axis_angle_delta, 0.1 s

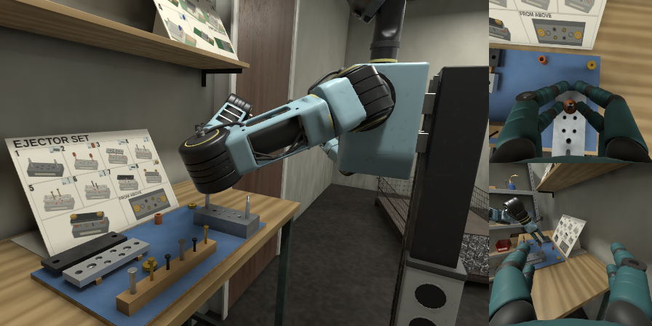R 473 -320 1157, 46 89 -7, 89 -46 2, 112, tips 19 -66 131, 19 66 131, -19 66 131, -19 -66 131. L 488 116 1016, 46 3 -89, 6 -100 0, 6, tips 19 13 129, 19 -9 128, -19 -17 130, -19 16 131. Base. Camera 5 774 1226, 46 -87 -20, -88 -47 4

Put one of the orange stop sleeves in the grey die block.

right position: 0.0 0.0 0.0; rotation: -0.55 -0.83 0.06 0.1
left position: 0.1 -0.1 -2.0; rotation: -0.96 -0.07 -0.28 0.1; gripper: 0.5; thumb: 0.0 0.0 0.0; index: 0.0 0.0 0.0; middle: 0.0 0.8 -0.2; ring: 0.0 -0.8 -0.2
base: 0.0 0.0 0.0
